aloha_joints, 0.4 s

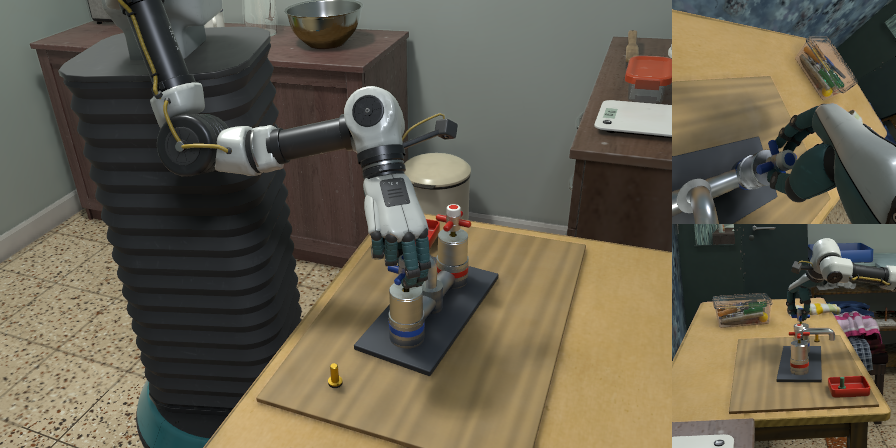R joints 14 21 89 -13 -88 65, 458 -459 142, -1 0 -100, 36 -93 -1, 25, tips 15 27 124, 24 67 125, 7 66 125, -10 42 56, -22 42 51. Torso joints 410. Base. Camera 512 -1253 682, -16 85 -50, 99 15 -7
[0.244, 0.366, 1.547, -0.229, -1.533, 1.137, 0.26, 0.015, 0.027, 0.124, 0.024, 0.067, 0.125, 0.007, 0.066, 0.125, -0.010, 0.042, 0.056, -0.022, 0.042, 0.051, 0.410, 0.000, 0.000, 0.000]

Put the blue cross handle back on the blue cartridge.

[0.241, 0.363, 1.532, -0.233, -1.516, 1.142, 0.11, 0.016, 0.037, 0.122, 0.023, 0.062, 0.124, 0.006, 0.061, 0.123, -0.010, 0.043, 0.056, -0.021, 0.041, 0.051, 0.410, 0.000, 0.000, 0.000]
